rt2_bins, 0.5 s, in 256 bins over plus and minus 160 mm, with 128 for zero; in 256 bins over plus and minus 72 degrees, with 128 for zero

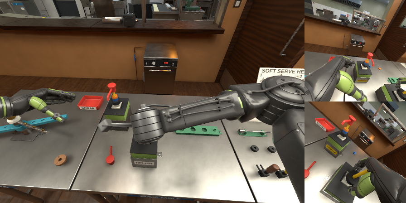R 368 96 1022, 1 0 -100, 98 21 1, 51, tips 15 14 124, 24 79 126, 6 80 125, -10 40 61, -22 40 55. L 363 374 1115, 25 -73 -64, -94 -33 0, 96, tips 15 12 123, 21 -106 124, 4 -106 125, -13 -107 122, -28 -104 102. Base. Head 11 43. Camera 103 19 1439, 72 13 -68, 18 -98 0

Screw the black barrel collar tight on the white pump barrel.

0 129 128 128 128 128 197 125 129 129 128 128 128 128 128 128 128 128 128 130 128 128 130 128 128 128 128 128 128 0 128 128 128 128 128 128 128 128 128 128 128 128 128 128 128 128 128 128 128 128
